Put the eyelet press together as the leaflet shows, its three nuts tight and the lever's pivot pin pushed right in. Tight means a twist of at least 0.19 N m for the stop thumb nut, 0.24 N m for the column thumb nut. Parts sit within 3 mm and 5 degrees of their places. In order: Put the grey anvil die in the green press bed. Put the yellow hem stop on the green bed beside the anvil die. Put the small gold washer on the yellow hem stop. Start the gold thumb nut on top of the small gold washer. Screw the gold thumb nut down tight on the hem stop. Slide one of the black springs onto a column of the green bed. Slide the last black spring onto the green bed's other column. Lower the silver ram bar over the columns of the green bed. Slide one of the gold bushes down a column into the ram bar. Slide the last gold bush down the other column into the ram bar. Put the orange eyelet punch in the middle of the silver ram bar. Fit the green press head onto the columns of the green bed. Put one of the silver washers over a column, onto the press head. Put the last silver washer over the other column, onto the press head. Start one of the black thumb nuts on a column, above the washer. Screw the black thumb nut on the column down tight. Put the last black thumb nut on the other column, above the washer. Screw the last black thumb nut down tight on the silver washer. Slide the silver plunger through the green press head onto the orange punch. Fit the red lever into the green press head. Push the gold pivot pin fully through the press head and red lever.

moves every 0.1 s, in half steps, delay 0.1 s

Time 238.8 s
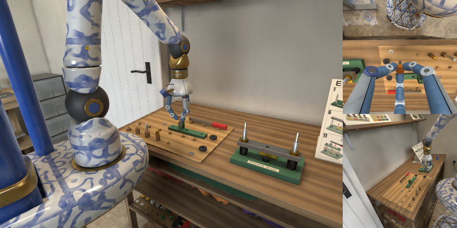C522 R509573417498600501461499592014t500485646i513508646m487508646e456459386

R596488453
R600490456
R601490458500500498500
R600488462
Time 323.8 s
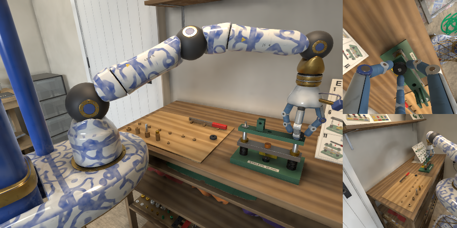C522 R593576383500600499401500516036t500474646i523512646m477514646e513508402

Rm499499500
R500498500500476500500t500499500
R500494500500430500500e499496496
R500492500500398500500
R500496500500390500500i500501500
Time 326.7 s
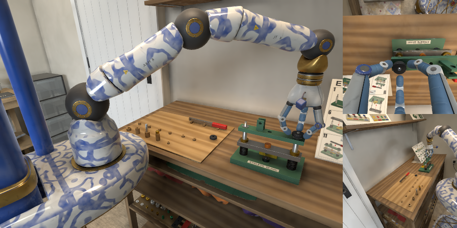C522 R593575383500600500443500583038t500473646i523514646m477514646e513499381

R500502500498388500500
R500504502500388498500
R500504500500414498500
R500502500500460500500
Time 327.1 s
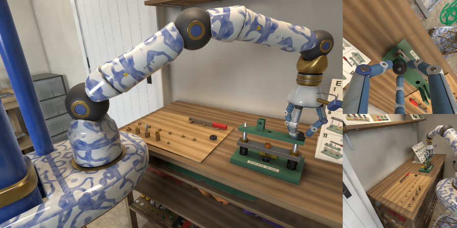C522 R593576383500600499401500514038t500473646i523514646m477514646e513498377

hold
hold
hold
Rt500504500i497498500m504498500
hold
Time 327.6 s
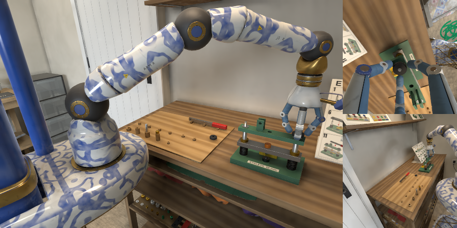C522 R593576383500600499400500504036t500474646i523513646m477513646e513499377

Rt500504500i497498500m504498500
Rt500504500i497498500m504497500
Rt500499500i497498500m504497500
Ri499499500m504497500
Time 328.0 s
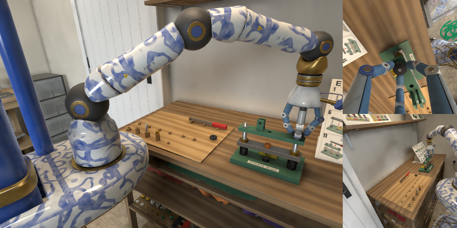C522 R593576383500600499400500504029t500476646i520511647m482510647e513499377

Rt500505499i495497498m505497498
Rt500510497i489494495m511494494
Rt500508497i491495496m509495495
Rt500508496i490494495m510494494
R498498500500524500500i489494495m511493494
R498498500500570500500t500508497
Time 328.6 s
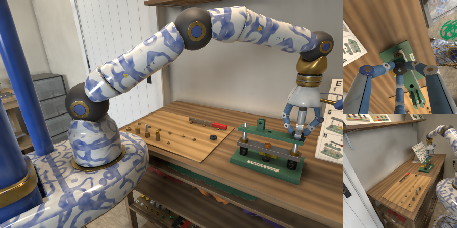C522 R593576383500600499401500512026t500478646i519510646m483510646e513498377

R500498500500602500500i489496495m511494495
R500498500500610500500t500510496i487495494m512493493
R500498500500612500500t500511495i486494493m514492492
R498498500502612502500t500512495i484493492m515491491
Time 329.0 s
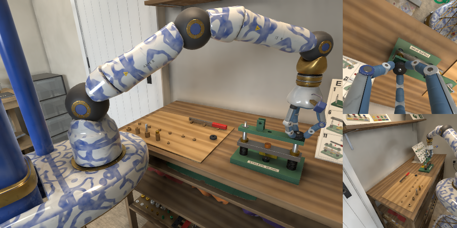C522 R593576383500600499440501580026t500479646i518510646m483510646e513498381

R498498500502612502500
R498498500500612500500e501502523
R498498500500612500500
R500498500500612502500
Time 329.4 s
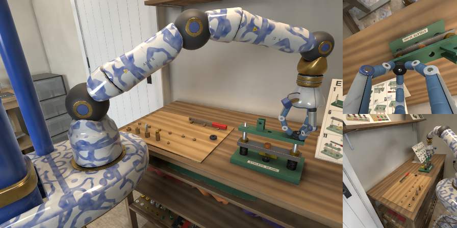C522 R593576383500600500521500598025t500479646i518510646m482510646e513499385

R500498500500612502500
R498498500500612500500
R498498500500612500500
R500498500500612500500
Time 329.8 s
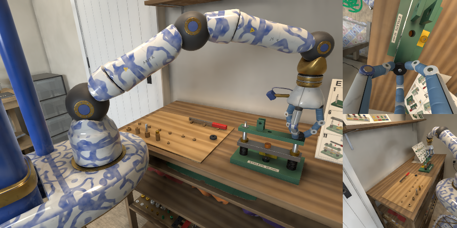C522 R593576383500600500587500549025t500480646i518511646m482511646e513500388

R500498500500612500500
R498498500500612500500
R498498500502612500500
R498498500502612500500
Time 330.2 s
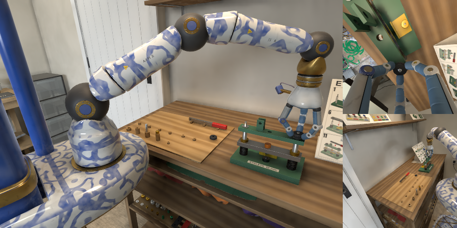C522 R593576383500600500597500476025t500480646i518511646m483511646e513501391

R498498500500612502500e501510523
R500498500500612502500i484494492m515490492
R500498500500612500500
R498498500500612500500
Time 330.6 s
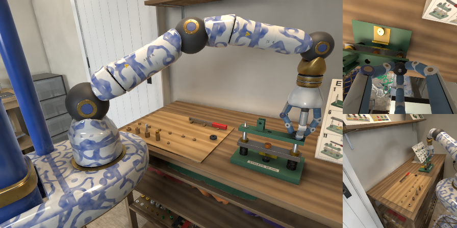C522 R593576383500600501546500411025t500480646i518511646m483510646e513502395

R498498500500612500500
R498498500500612502500
R498498500500612502500
R498498500500612500500
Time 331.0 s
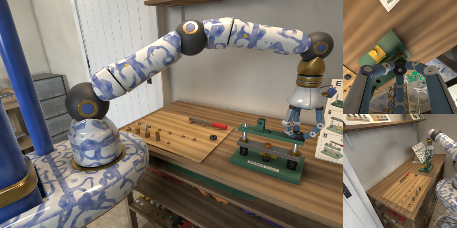C522 R593576383500600500463500407025t500479646i518511646m483510646e513504398

R498498500500612500500
R498498500500612502500
R498498500500612502500e503518515
R498498500500612502500
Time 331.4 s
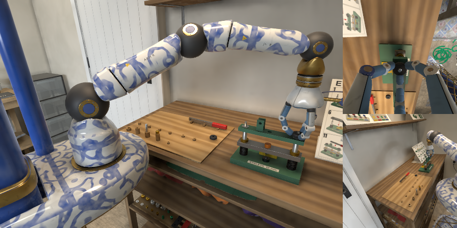C522 R593576383500600500406500467025t500479646i518511646m482510646e513506400

R498498500500588502500t500512495m516492493
R500498500500542500500
hold
hold
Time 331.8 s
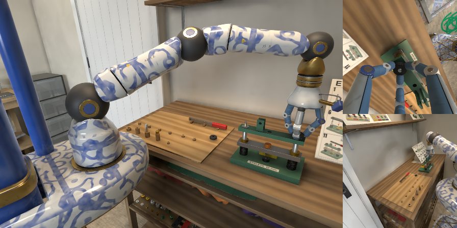C522 R593576383500600500401500517025t500480646i518511646m483511646e514509402

R498498500t500509496i488496495m512493494
Rt500503499i496499499m504498499
Rt500499500i501500500m500501500
Rt500499500i501501500m499501500
Rt500499500i501501500m499501500
Rt500498500i502501500m498501500
Rt500497500i502502500m498502500
Rt500498499i501501499
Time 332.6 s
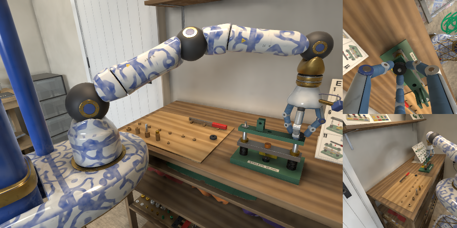C522 R593576383500600500401500517033t500475646i521512646m480512647e514509402

Rt500499500i501501500m497501500
Rt500499500i502500500
hold
Ri502500501
R500498500500494500500
R500494500500456500500
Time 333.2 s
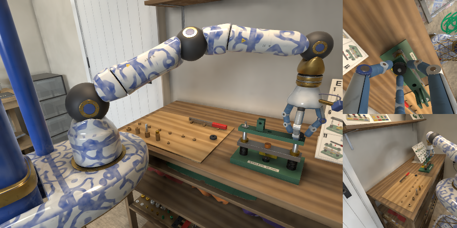C522 R593576383500600500401500515037t500474646i523513647m477513647e514508402

R500492500500416500500t500499500
R500494500500398500500
R500498500500394498500
R500500500500394498500
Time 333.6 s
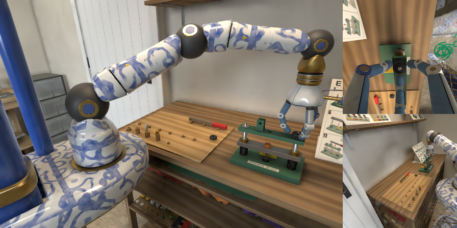C522 R593575383500600500416500447038t500473646i524513647m477513647e513506399

R500498500500394498500e497492495
R500500500500394500500
R500500500500394500500
R500498500500394498500
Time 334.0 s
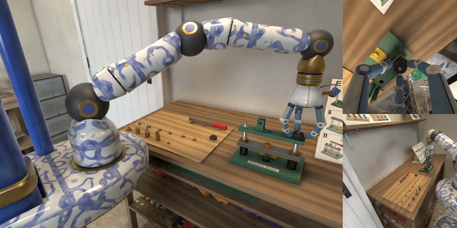C522 R593575383500600500471500404038t500473646i524513647m477513647e513505398

R498498500500394498500
R500500500500396500500
R500500500500396500500
R500500500500394500500
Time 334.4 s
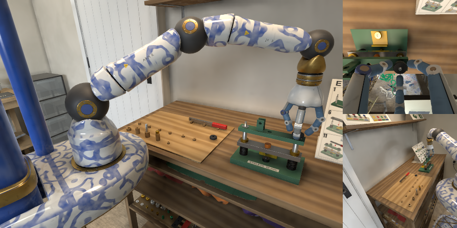C522 R593575383500600500548500413038t500473646i524513647m477513647e513502395

R498498500500394500500
R500500500500394498500
R500500500500396498500
R500504500500396500500
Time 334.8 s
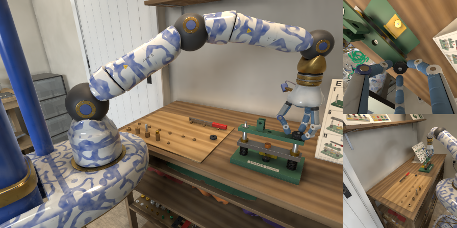C522 R593575383500600501597500475038t500473646i524513647m477513647e512500391

R500510500500402500500
R500508500500438500500
R500502500
hold
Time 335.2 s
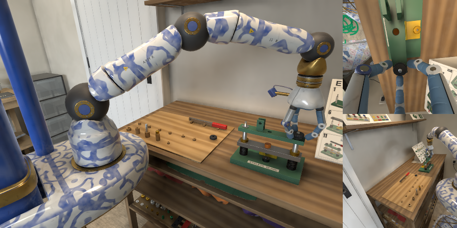C522 R593577383500600501595500531038t500473646i524513647m477513647e513500388

hold
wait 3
R500502500
hold
hold
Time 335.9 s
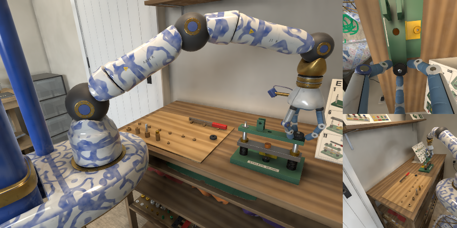C522 R593577383500600501595500531038t500473646i524513647m477513647e513500388

hold
Rt500504501i495498500m505497500
hold
Rt500505500i495497500m505497500
Rt500506500i495497500m501499500
Rt500506500i499499500m501500499
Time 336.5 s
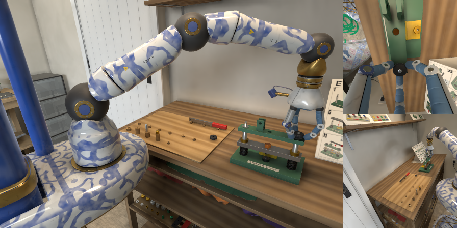C522 R593577383500600501595500531030t500477647i520511647m480511647e513500388

Rt500501500i497499499m504498499
Rt500512494i483490491m519489491
R500500500t500523486i470482479m532482479
Rt500530480i463478469m538478468
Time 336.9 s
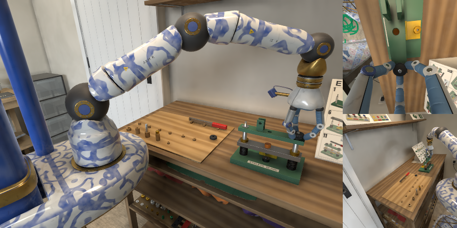C522 R593577383500600501595500531024t500480646i517511647m482511647e513500388

R498498500m537478469
Rt500529482i465478470m536477470
hold
R500496500500520500500
R498496500500558500500e501504516
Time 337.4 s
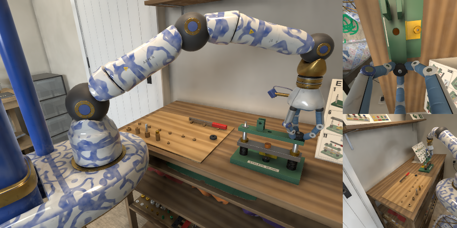C522 R593577383500600501596500529023t500481646i517511646m483511646e513500389

R498496500500584500500
R498496500500592500500
R498496500500594500500
R498496500500594502500
